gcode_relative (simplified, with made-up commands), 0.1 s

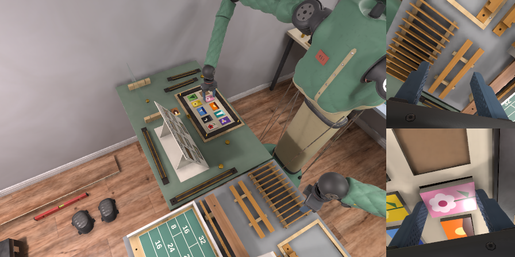R 434 -501 32, 3 22 -97, -100 -2 -3, 67. L 503 409 334, 0 0 -100, 92 39 0, 58. Base. Camera 1039 434 1267, -25 -50 -83, -89 45 1

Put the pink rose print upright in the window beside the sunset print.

T1 G91 G1 X0.8 Y-0.5 Z-0.7 A0.3 B0.6 C0.0 S62.3
